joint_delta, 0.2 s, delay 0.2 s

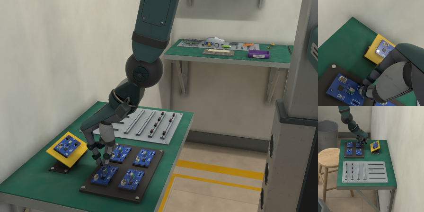R joints 85 58 108 -19 14, 125 -526 34, 14 8 -99, -11 -99 -9, 0, tips 15 35 125, 16 52 126, 6 43 71. Torso joints 755. Base. Camera 650 -254 427, -88 -23 -41, -25 97 0

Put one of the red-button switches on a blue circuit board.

R500507496496500500t500505500i500501500m500500500 B500500500
